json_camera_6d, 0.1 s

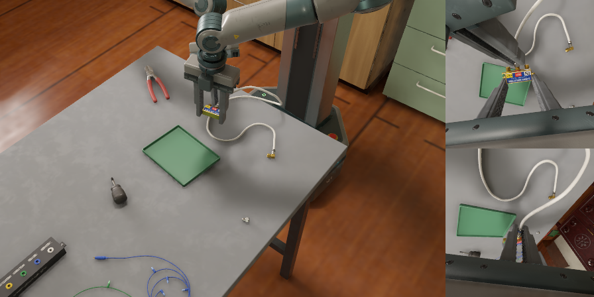R -10 -124 1276, 9 97 22, 85 4 -52, 10. L -31 -90 1241, -3 64 77, 91 33 -24, 54. Camera 1020, 0 -66 -76
{"right": {"position": [-0.010, -0.124, 1.276], "rotation": [0.519, -0.233, 0.823, 0.850, 0.038, -0.525], "gripper": 0.010}, "left": {"position": [-0.031, -0.090, 1.241], "rotation": [0.403, -0.692, 0.599, 0.915, 0.328, -0.237], "gripper": 0.054}}

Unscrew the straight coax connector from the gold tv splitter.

{"right": {"position": [-0.010, -0.125, 1.278], "rotation": [0.519, -0.234, 0.822, 0.850, 0.039, -0.525], "gripper": 0.022}, "left": {"position": [-0.031, -0.088, 1.239], "rotation": [0.405, -0.688, 0.602, 0.914, 0.327, -0.240], "gripper": 0.044}}
